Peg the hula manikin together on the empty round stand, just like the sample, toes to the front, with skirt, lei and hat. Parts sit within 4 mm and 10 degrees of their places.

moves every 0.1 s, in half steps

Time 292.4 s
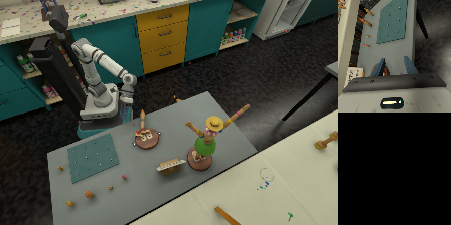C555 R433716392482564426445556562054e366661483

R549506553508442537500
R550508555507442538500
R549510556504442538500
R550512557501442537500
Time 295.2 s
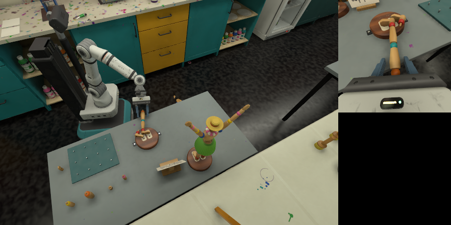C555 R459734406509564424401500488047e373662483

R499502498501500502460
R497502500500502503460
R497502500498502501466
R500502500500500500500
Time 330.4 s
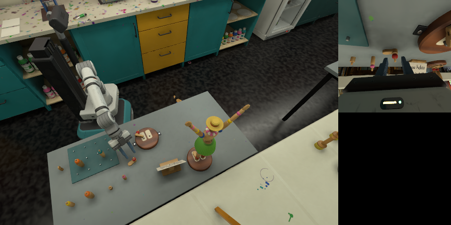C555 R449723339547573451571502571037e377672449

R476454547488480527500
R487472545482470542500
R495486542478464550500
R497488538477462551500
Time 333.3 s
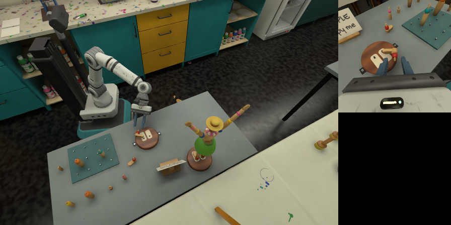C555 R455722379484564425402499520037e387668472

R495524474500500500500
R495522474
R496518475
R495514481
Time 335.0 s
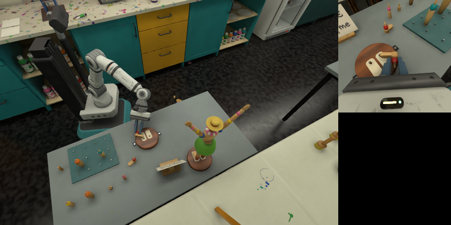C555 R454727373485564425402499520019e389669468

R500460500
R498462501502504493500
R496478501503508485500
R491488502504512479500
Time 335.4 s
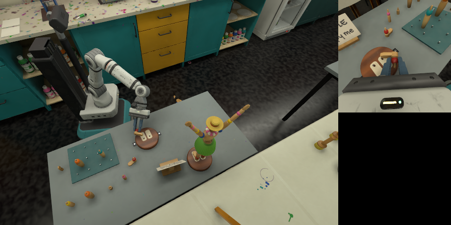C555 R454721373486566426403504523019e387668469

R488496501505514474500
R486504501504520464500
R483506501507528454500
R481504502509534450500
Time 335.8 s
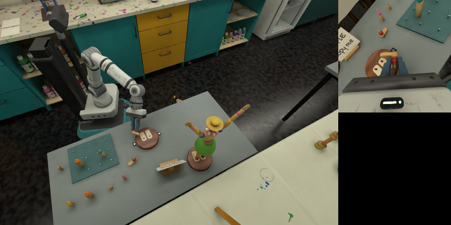C555 R451721373494572431412529538019e382666470

R477504500509536447500
R477502500509538447500
R477502500512540447500
R477502500511540449500
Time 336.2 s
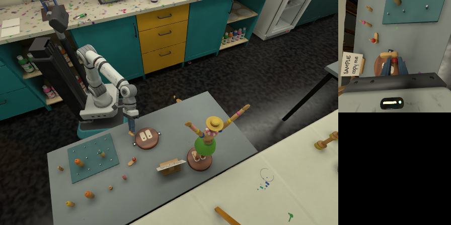C555 R446722373505577437443554562019e375664472

R477500500511540449500
R477500500512542450500
R477500500513542452500
R477498500513542452500
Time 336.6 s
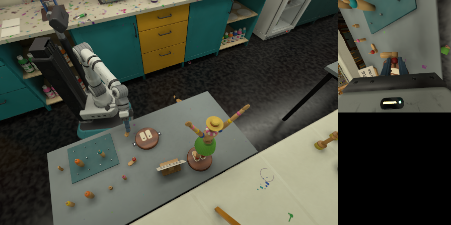C555 R442722373514579440483562577019e369662475

R476498498516544452500
R477500500516544452500
R477500500516542452500
R477498500517542454500
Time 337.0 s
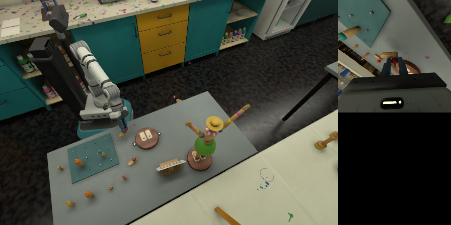C555 R436722373526578443536548580019e364661479

R477500500518542455500
R479500499518542455500
R479502499515540458500
R484502500513534465500
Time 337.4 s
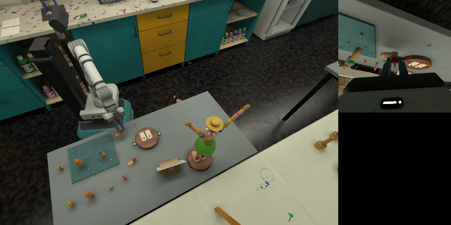C555 R431722373534575443571519568019e360661482

R487502500512526473500
R490508497510518480500
R492508499506514485500
R494506499503508490500
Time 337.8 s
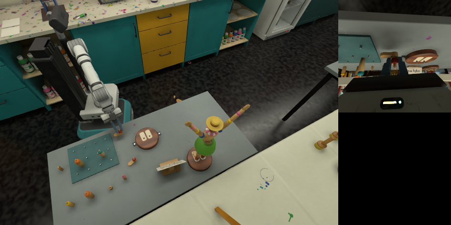C555 R429723373538573443583502556019e359661483

hold
hold
hold
R501512502500500503500
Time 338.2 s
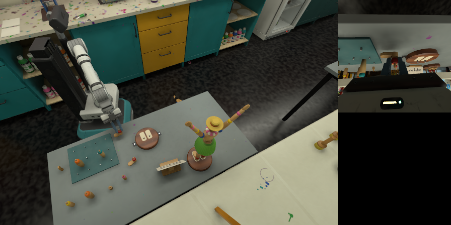C555 R429724373538573443583500556019e359661483

R501524502498500504500
R500526500
R498520501
R500512500
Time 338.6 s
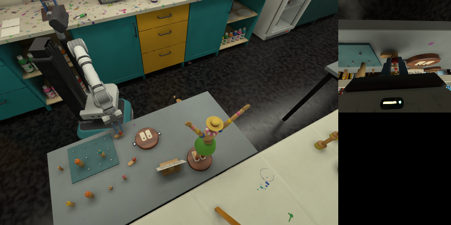C555 R429728373537573442583502556019e359661482

R500506500
R500504500
R500504500
hold
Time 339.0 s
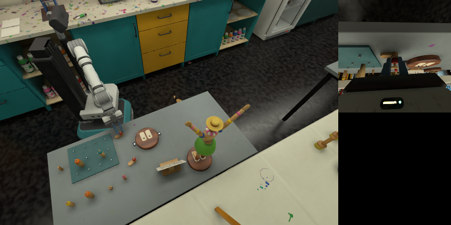C555 R429730373537573442583502556019e360661482

hold
R500502500
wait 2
R500502500500500500528
hold
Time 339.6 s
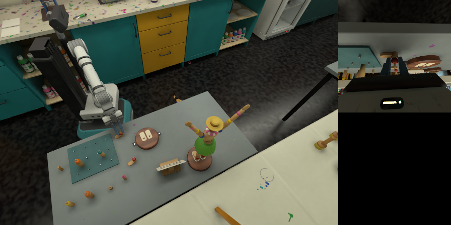C555 R429730373537573442583502556025e360661482

hold
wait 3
R500500500
hold
hold
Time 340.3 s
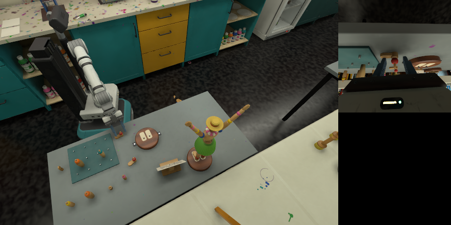C555 R429730373537573442583502556047e360661482

R491482515
R481462530
R475450543501500502500
R476456547506502501500
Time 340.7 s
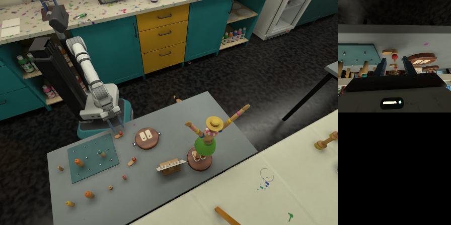C555 R425724378537573442583502556047e355660489

R482480565521504501500
R490512584540508502500
R503540602552508508500
R514560616559504510500
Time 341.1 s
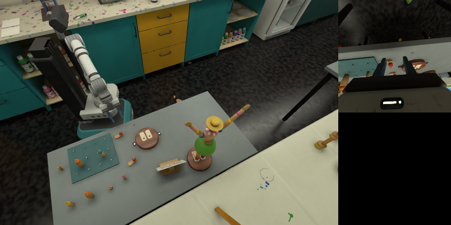C555 R423723393534583456585492551047e352660494

R524572618557500511500
R530578613553496512500
R537582606547492511500
R542586599543490510500
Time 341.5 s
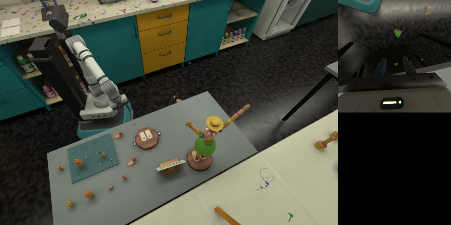C555 R429741420525597496586480547047e355660490

R547586593537490509500
R551588587533490507500
R551590585532490505500
R551592582529492505500
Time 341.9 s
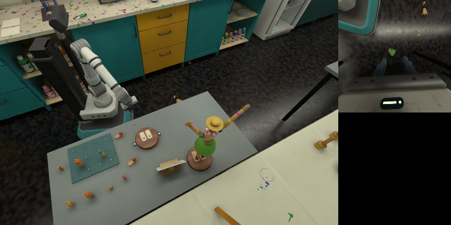C555 R440760439519596522584473547047e367661480

R552592579527494502500
R552592576524496502500
R551592575522500503500
R551594575524504504500
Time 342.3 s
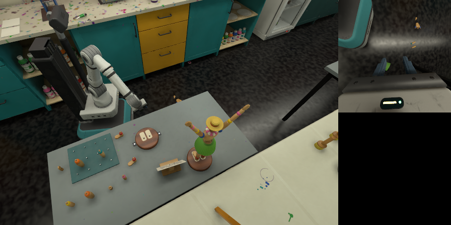C555 R450777454516591538583467545047e383666472

R548596574522506506500
R547598573521510507500
R545598571519512508500
R543598571519514508500
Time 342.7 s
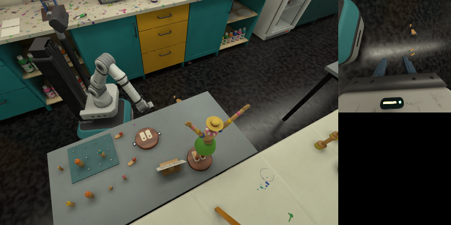C555 R462800472514584553588465533047e404677466

R540600570519518511500
R539602569517520512500
R533602565515522513500
R527596560515522513500
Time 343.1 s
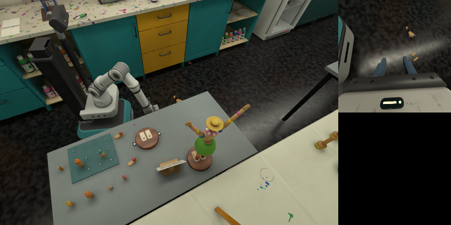C555 R469819485514578560593469519047e423693465

R521578547511518511500
R513556533506512508500
R506530518504508505500
hold
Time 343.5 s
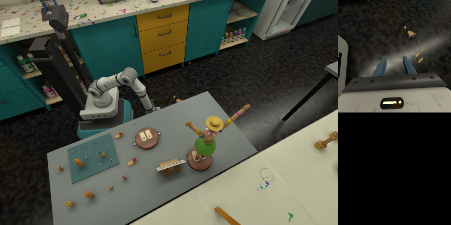C555 R473834494515575565597476505047e433703467

hold
hold
B500500503
B500500512
B500500527
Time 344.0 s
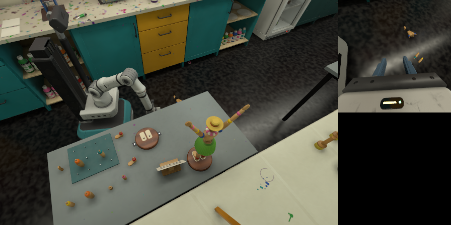C555 R473834495515575565597476505047e433703467

B500500545
R500500503 B500501562
B500501576
B500503587
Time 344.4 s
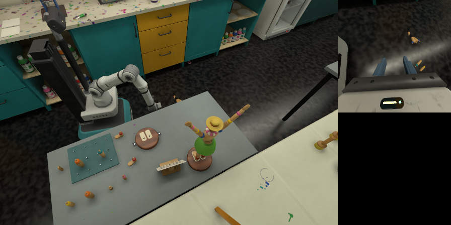C555 R472834509508575566596476516047e435703477

R500500503 B501504599
R500500503500498500500 B501506603
B501508603
B502510600
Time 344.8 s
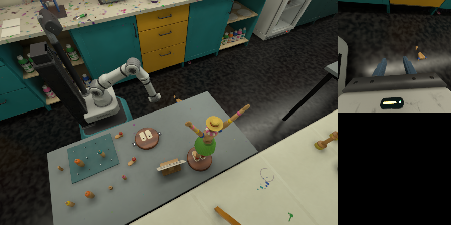C555 R466834533494575566591476535047e436704497

B502512591
B501514581
B500516568
B499518555
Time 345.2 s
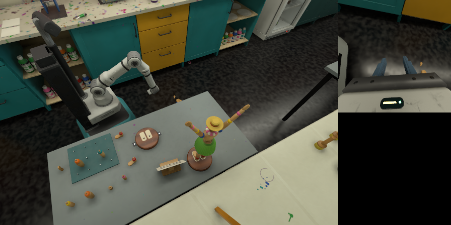C555 R455834559479575563580476554047e435704514

R502500499 B498520538
R502500499502502499500 B499521524
B503522514
R500500497500500500500 B511522505
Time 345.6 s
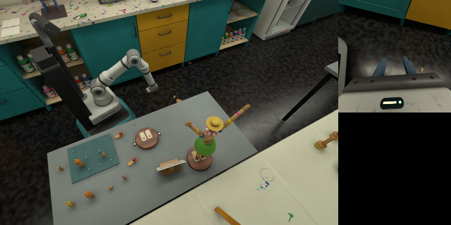C555 R451834564477574563578476558047e433704519

B519523491
B527522474
R502498499 B534521461
B540519450
